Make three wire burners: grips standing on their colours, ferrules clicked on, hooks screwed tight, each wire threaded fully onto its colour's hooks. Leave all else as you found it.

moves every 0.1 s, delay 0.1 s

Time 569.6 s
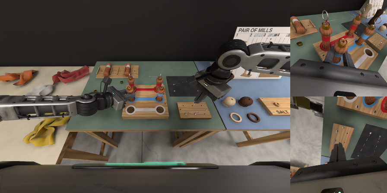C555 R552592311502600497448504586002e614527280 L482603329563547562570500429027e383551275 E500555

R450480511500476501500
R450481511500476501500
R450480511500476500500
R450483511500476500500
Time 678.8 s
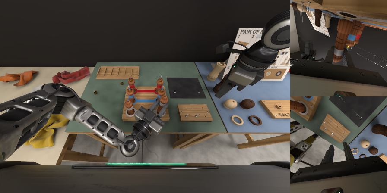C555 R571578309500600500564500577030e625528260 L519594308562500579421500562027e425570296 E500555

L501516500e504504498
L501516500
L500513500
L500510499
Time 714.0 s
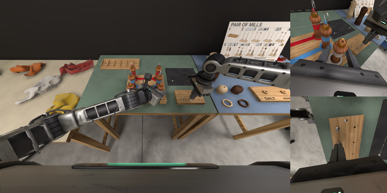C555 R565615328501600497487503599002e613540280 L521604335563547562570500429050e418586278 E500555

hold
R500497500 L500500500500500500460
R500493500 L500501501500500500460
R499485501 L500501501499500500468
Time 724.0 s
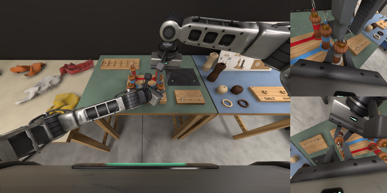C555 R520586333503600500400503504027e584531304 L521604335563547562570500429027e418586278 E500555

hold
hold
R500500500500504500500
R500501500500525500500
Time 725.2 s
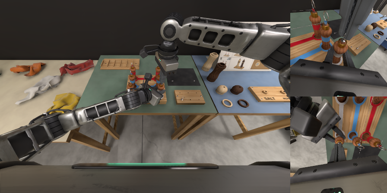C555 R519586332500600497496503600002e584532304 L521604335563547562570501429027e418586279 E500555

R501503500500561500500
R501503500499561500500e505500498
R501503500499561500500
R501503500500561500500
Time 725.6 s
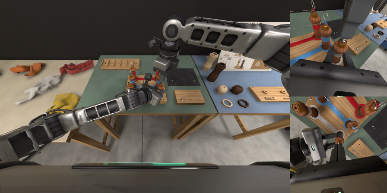C555 R519585333497600498575504566002e586531304 L521603335563547562570501429027e418585279 E500555

R501503500500557500525
R501502499499537500500
R501500499499510499500
R500498500501477499500e498496501
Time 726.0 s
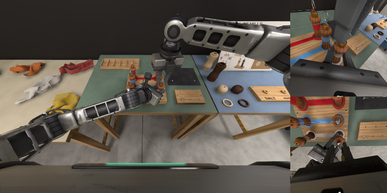C555 R519586333496600499598504517027e587532303 L521603335563547562570500429027e418585279 E500555

R500499500501452499500
R500500500501441499500
R501501500501440499500e496497502
R500500501501439499500
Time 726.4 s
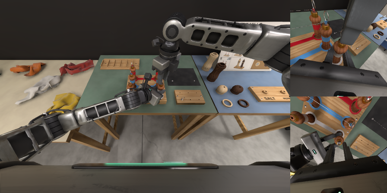C555 R519586332499600499557502582027e586532304 L521604335563547562570500429027e418586279 E500555

R500500501502439499500
R500500501502439500500
R501500500501439500500e500498500
R500500500501439500500
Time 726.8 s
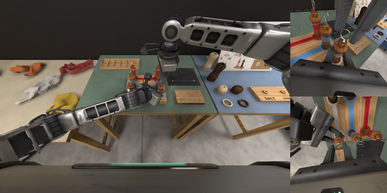C555 R519586333500600500471500596027e585531304 L521604335563547562570500429027e418586279 E500555

R499500500502439501500
R500501500501440501500
R500500500501440501500e503497499
R500500500501439501500
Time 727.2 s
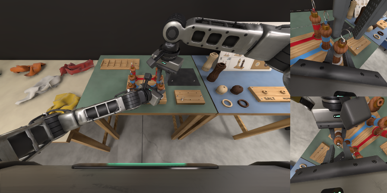C555 R519586333498600501412498547027e586532303 L521604335563547562570500429027e418586278 E500555

R499500500500443501474
R500500500500464501500
R500500500500486501500
hold
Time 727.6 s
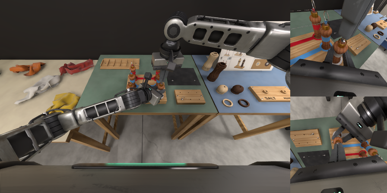C555 R519585333496600500402496483002e587531303 L521603335563547562570500429027e418585279 E500555

hold
hold
R500502501500525500500
R500503501500550500500
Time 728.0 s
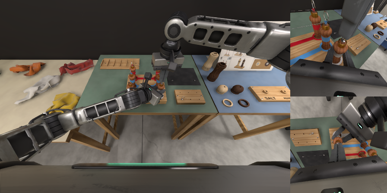C555 R519585333496600500400496496002e587531303 L521603335563547562570500429027e418585279 E500555

R500503501500561500500e500499500
R501503501500562500500
R501503501499562500500
R502503501499561500500
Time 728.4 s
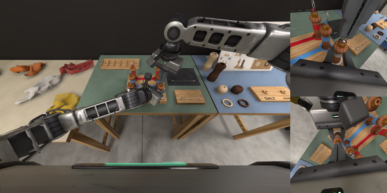C555 R519586333497600503434495575002e587531303 L521603335563547562570500429027e418586279 E500555

R502503500500561499500e498500501
R502503500500562499500
R502503500499562500500
R502503500499561500500e498500501
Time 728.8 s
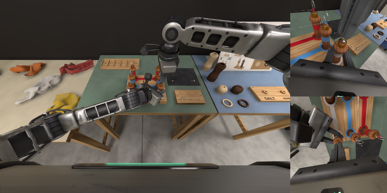C555 R519586333500600505507495600002e586532303 L521604335563547562570501429027e418586279 E500555

R502503499499561500500
R501503499499562500500
R501503499499562500500
R501503498499557499525e498500501
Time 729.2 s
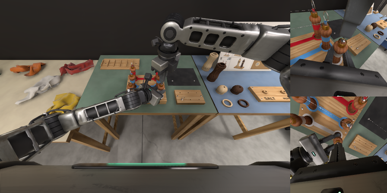C555 R519586333503600502588497547002e585533304 L521604335563547562570501429027e418586279 E500555

R501502498499536499500
R500500500500510500500
R500498501500478501500
R500499500500453501500
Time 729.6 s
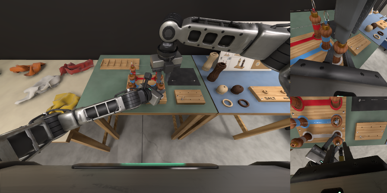C555 R520586333503600501595497531027e584532304 L521603335563547562570500429027e418585279 E500555

R499500500499441501500
R499500500499439501500e502499499
R499500500499439501500
R500500500499439500500
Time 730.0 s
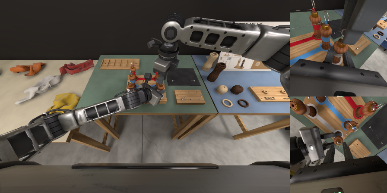C555 R519586333500600502537498593027e586533304 L521604335563547562570500429027e418586278 E500555

R500500500498439500500
R500500500498439500500e498498501
R500500500499439499500
R500500500500440499500
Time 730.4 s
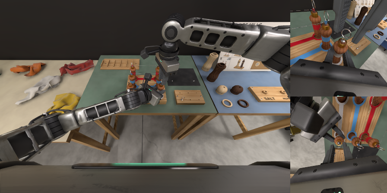C555 R519586333500600499450501587027e585532304 L521604335563547562570500429027e418586278 E500555

R501500500499440499500e498498501
R501500500499439499500
R501500501500439498500
R500501501500443498474e498497501
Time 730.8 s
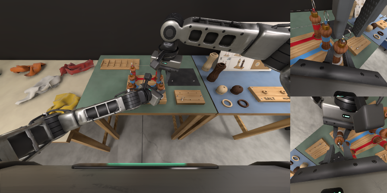C555 R520586333502600499404502526027e585532304 L521604335563547562570500429027e418586278 E500555

R500501501500464499500
R500500500500486500500
R500500500
R500500500500504500500
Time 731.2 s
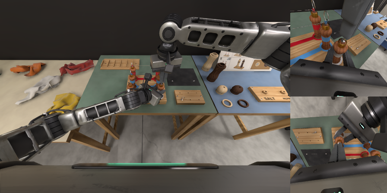C555 R520586333504600501402504483002e584531304 L521604335563547562570500429027e418586278 E500555

R500501500500526500500
R500503500500548500500
R500503500500559500500e500502500
R500503500500561500500
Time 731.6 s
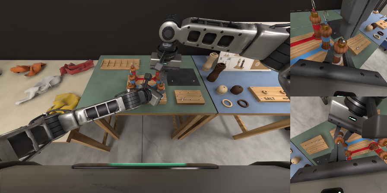C555 R519586333503600499408504540002e584532305 L521604335563547562570500429027e418586279 E500555

R500503500500561500500
R500503500500561500500e502502499
R500503500500561500500
R501503500500561500500e505499498
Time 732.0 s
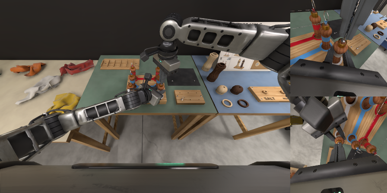C555 R519587333501600497473503596002e584533304 L521604335563547562570500429027e418586279 E500555

R501503500500561500500
R500503500500561500500
R500503500499562500500
R501503500499562500500
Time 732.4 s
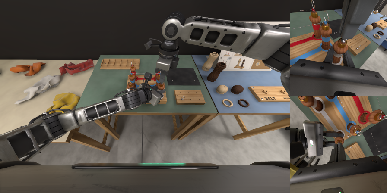C555 R519586333498600497559503581002e585532304 L521603335563547562570501429027e418586279 E500555

R501503500500561500500e504501498
R501503500500557500525
R500502499500536500500
R500500500
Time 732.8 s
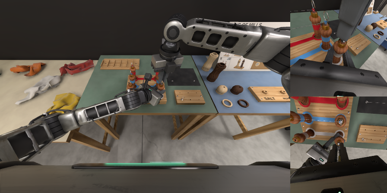C555 R519587333496600500598504518027e587533303 L521604335563547562570500429027e418586279 E500555

R500498500500502500500
hold
hold
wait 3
R500500500500475499500
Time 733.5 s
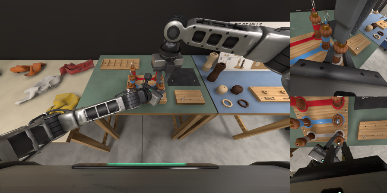C555 R519586333496600500599504517027e587533303 L521604335563547562570500429027e418586279 E500555

R501500500500450499500e496497502
R500500500501440499500
R500500501501439499500
R500500501501439499500e498498501
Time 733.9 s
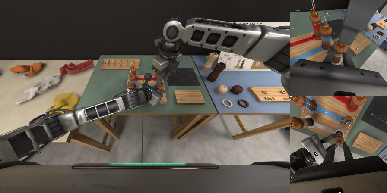C555 R519586332498600499566502576027e585533304 L521604335563547562570500429027e418586279 E500555

R501500501502439499500
R501500500502439500500
R500500500501439500500e501496500
R500500501501440500500
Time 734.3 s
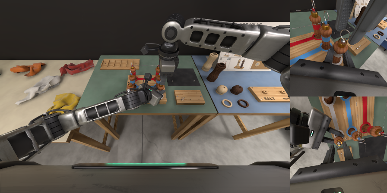C555 R519586333500600500482500598027e585532304 L521604335563547562570500429027e418586279 E500555

R499500501502439501500
R500500500501439501500
R500500499501439501500
R499500500501439501500e502498499
